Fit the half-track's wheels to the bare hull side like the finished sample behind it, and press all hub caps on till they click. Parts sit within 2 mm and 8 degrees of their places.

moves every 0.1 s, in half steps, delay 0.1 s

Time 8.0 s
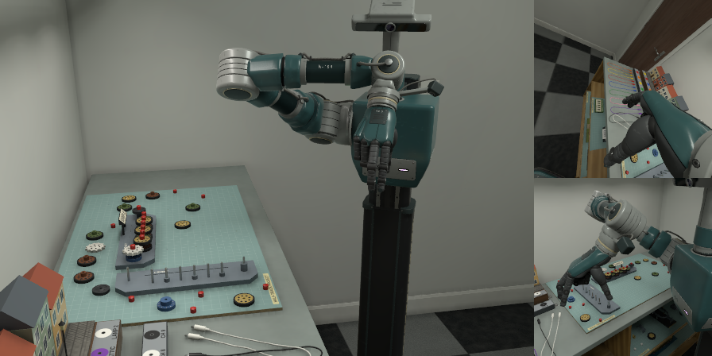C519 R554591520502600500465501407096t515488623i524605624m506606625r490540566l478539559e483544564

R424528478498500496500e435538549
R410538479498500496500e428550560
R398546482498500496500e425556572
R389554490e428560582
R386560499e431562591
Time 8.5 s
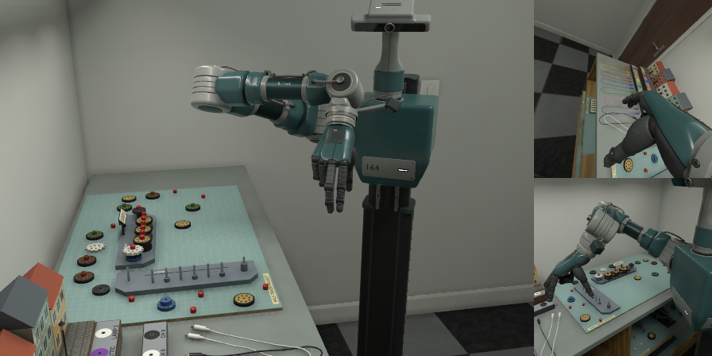C519 R532600514506600499465501407096t515488623i524605624m506606625r490540566l478539559e468554577

R384564511498500500500e441560601
R389568520498500502500
R398568530
R408564533500500504500
R420560536500500504500
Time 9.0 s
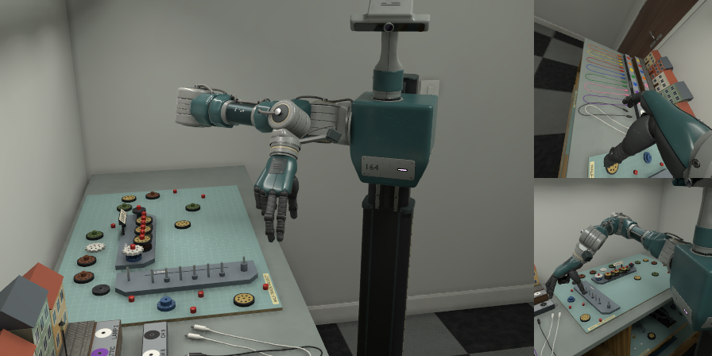C519 R504617519505600498465500406096t515488623i524605624m506606625r490540566l478539559e454569601

R435552537500500504500
R450542534500500504500
R464530527500500504500
R479518518
hold
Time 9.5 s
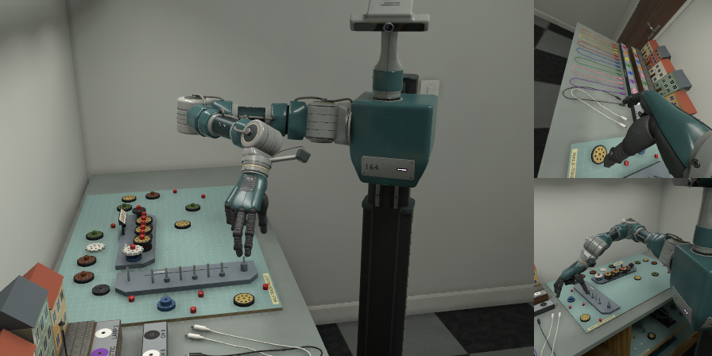C519 R490628527502600499465500406096t515488623i524605624m506606625r490540566l478539559e451578619

hold
hold
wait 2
R504498502
R504498504
hold
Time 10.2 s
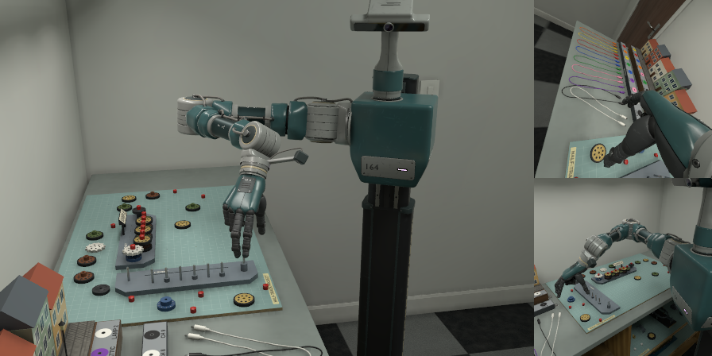C519 R489628527502600499465500406096t515488623i524605624m506606625r490540566l478539559e451579620

R504498502
hold
hold
R476514502t500504501i500493501m500496500
R448530502t500510501i500487501m500490500
R422544504t500511501i500486500m500488500
